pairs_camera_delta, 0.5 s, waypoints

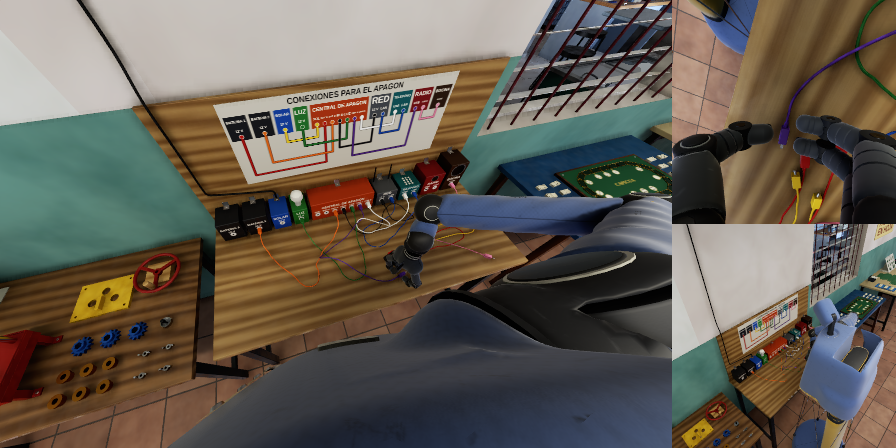R 252 201 886, 0 59 81, -58 -66 48, 24, tips 0 -24 159, 15 23 160, -15 23 160. Base. Head -20 54. Camera 879, 0 -58 -81

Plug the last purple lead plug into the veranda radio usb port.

position x=+14 y=+1 z=+34 rotation rx=+0.0 ry=+4.7 rz=+6.4 grip=-1 thumb thumb_x=+0 thumb_y=-1 thumb_z=+0 index index_x=+0 index_y=+0 index_z=+0 middle middle_x=+0 middle_y=+0 middle_z=+0 | base forward=+0 left=+0 turn_left=+0.0
